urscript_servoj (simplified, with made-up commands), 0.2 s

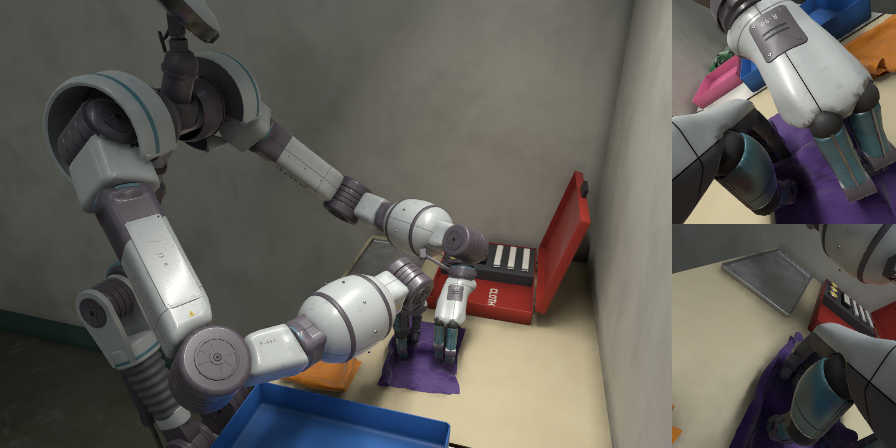R joints 62 28 -67 99 70 -62 -36, 577 84 20, 3 0 -100, -4 100 0, 53, tips 21 21 153, 30 95 154, 6 93 154. L joints 55 33 -46 89 77 -71 -52, 668 89 20, -1 -1 -100, -8 100 -1, 29, tips 22 -36 152, 30 -84 154, 6 -87 154. Torso joints 512. Base. Camera 805 -1062 802, -31 87 -38, 94 33 0
right: servoj([1.0871, 0.4845, -1.1613, 1.7263, 1.2165, -1.0769, -0.6275])
right: rq_move(142)
right: set_thumb([0.021, 0.021, 0.153])
right: set_index([0.030, 0.095, 0.154])
right: set_middle([0.006, 0.093, 0.154])
left: servoj([0.9616, 0.5772, -0.8030, 1.5560, 1.3436, -1.2443, -0.9121])
left: rq_move(192)
left: set_thumb([0.022, -0.036, 0.152])
left: set_index([0.030, -0.084, 0.154])
left: set_middle([0.006, -0.087, 0.154])
set_torso([0.512])
set_base([0.000, 0.000, 0.0000])

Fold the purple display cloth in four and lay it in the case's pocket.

right: servoj([1.0852, 0.4843, -1.1615, 1.7214, 1.2170, -1.0732, -0.6329])
right: rq_move(166)
right: set_thumb([0.022, 0.031, 0.152])
right: set_index([0.030, 0.089, 0.154])
right: set_middle([0.006, 0.090, 0.154])
left: servoj([0.9624, 0.5758, -0.8058, 1.5502, 1.3406, -1.2458, -0.9132])
left: rq_move(173)
left: set_thumb([0.022, -0.028, 0.153])
left: set_index([0.030, -0.089, 0.154])
left: set_middle([0.006, -0.090, 0.154])
